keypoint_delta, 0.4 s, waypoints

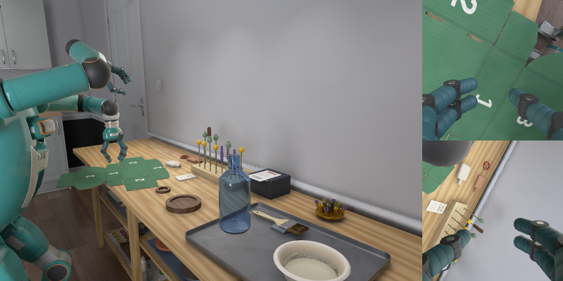R -374 20 1291, 57 61 54, 9 -71 70, 50, tips 0 -34 146, 12 33 147, -12 33 147. L -457 350 1325, 0 100 1, -71 0 -70, 35, tips 0 27 146, 12 -25 147, -12 -25 147. Base. Camera 447, -1 21 98, 100 3 0

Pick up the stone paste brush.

R500500499500503498501496504t500500500i500500500m500500500 L500500500t500500500i500500500m500500500 B536449494
